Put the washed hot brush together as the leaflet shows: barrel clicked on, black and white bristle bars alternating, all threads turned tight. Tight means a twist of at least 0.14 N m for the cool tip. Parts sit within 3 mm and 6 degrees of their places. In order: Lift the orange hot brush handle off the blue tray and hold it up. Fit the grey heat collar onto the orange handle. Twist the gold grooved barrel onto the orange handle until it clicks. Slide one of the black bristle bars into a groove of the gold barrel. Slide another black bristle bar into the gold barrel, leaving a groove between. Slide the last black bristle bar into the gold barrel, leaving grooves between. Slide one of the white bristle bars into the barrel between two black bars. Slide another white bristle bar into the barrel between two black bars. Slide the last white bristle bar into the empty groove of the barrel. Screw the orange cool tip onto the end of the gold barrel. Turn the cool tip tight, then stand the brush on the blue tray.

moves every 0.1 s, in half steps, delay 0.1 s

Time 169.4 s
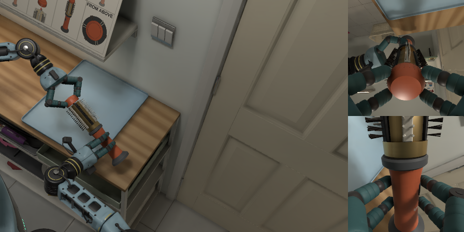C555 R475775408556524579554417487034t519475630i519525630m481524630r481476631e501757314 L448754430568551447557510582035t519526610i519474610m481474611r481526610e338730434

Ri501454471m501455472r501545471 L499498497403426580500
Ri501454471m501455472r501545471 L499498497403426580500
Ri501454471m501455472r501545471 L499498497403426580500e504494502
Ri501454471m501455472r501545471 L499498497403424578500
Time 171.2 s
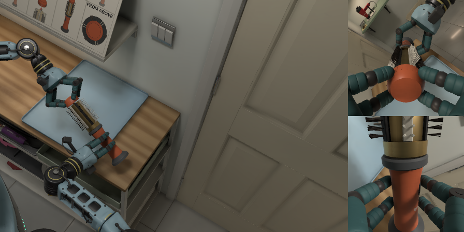C555 R475775408556524579554417487034t519475630i519525630m481524630r481476631e501757314 L448754430568551447428562468026t519522608i519479608m481477609r481523609e338725433

Ri502454471m502455472r502545471 L497498497574558438500
Ri502454471m502455472r502545471 L498496499591570426500r500485491
Ri502454471m502455472r502545471 L499496497597574422500
Ri502454471m502455472r502545471 L499496497599574421500e500520504
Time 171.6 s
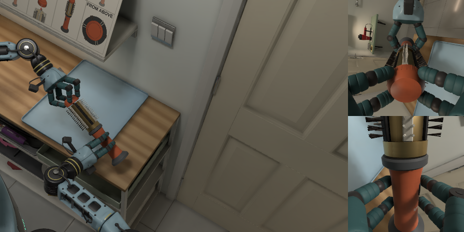C555 R475775408556524579554417486034t519475630i519525630m481524630r481476631e501757314 L448754430568551447456586526026t519521608i519479608m481477609r481522609e338727433

Rt499531487i502454471m502455472r502545471 L497498497599574421500
Ri502454471m502455472r502545471 L497496497599576421500
Ri502454471m502455472r502545471 L496498498598576423500t500491495i500514491r500486491
Ri502454471m502455471r502545471 L498496499598576423500
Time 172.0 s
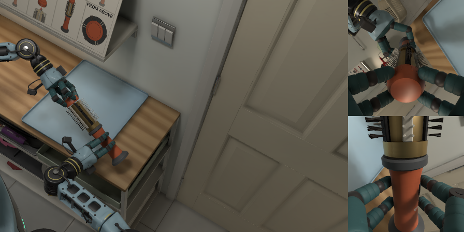C555 R475775408556524579554417486034t518475630i519525630m481524630r481476630e501756314 L448754430568551447516560578026t519521608i519479608m481477609r481522609e338729434

Ri502454471m502455471r502545471 L498498499597574420500
Ri502454471m502455471r502545471 L497496497597574420500
Ri502454471m502455472r502545471 L497496497597574420500
Ri502454471m502455472r502545471 L497496497599574421500
